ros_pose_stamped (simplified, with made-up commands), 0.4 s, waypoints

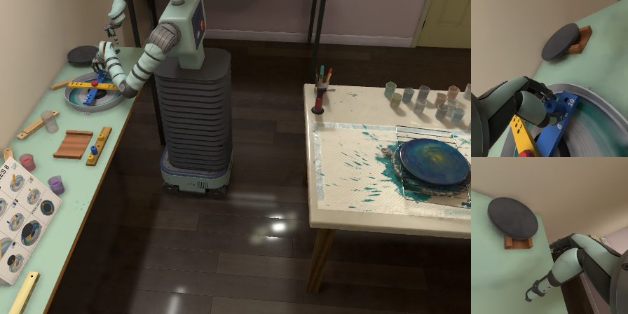R 474 -140 165, 0 1 -100, 71 -70 0, 81, tips 13 -10 103, 18 89 104, 3 90 105. L 490 70 78, 2 0 -100, -94 34 -1, 24, tips 13 -21 104, 21 -57 105, 3 -58 105. Base. Camera -535 1916 1376, 10 -70 -71, -99 -14 0
right_pose: {position: {x: 0.4741, y: -0.1403, z: 0.1648}, orientation: {x: -0.923, y: -0.385, z: -0.002, w: 0.003}}
right_gripper: {position: 0.0806}
right_thumb: {thumb_x: 0.0126, thumb_y: -0.0104, thumb_z: 0.1033}
right_index: {index_x: 0.0178, index_y: 0.0890, index_z: 0.1043}
right_middle: {middle_x: 0.0034, middle_y: 0.0896, middle_z: 0.1053}
left_pose: {position: {x: 0.4896, y: 0.0703, z: 0.0776}, orientation: {x: -0.577, y: 0.817, z: -0.004, w: 0.007}}
left_gripper: {position: 0.0238}
left_thumb: {thumb_x: 0.0130, thumb_y: -0.0210, thumb_z: 0.1045}
left_index: {index_x: 0.0207, index_y: -0.0570, index_z: 0.1051}
left_middle: {middle_x: 0.0032, middle_y: -0.0578, middle_z: 0.1052}
base: {forward: 0.0000, left: 0.0000, turn_left: 0.000}

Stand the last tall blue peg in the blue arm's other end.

right_pose: {position: {x: 0.4741, y: -0.1402, z: 0.1646}, orientation: {x: -0.923, y: -0.385, z: -0.002, w: 0.003}}
left_pose: {position: {x: 0.4886, y: 0.0724, z: 0.1342}, orientation: {x: -0.577, y: 0.817, z: -0.004, w: 0.007}}
left_gripper: {position: 0.0378}
left_thumb: {thumb_x: 0.0130, thumb_y: -0.0158, thumb_z: 0.1045}
left_index: {index_x: 0.0186, index_y: -0.0626, index_z: 0.1051}
left_middle: {middle_x: 0.0032, middle_y: -0.0626, middle_z: 0.1053}
base: {forward: 0.0000, left: 0.0002, turn_left: 0.000}
